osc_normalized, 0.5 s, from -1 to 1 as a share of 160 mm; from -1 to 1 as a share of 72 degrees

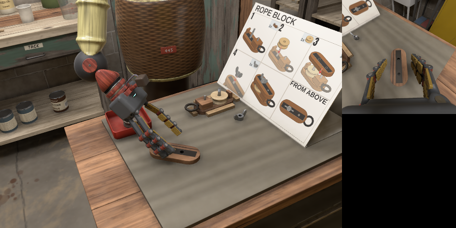R 696 -75 66, 32 62 -72, 89 -46 1, 77. Camera 1369 -144 621, -81 9 -57, 16 99 -7

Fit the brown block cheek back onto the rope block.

[-0.011, 0.002, -0.053, 0.000, 0.000, 0.000, -0.16]
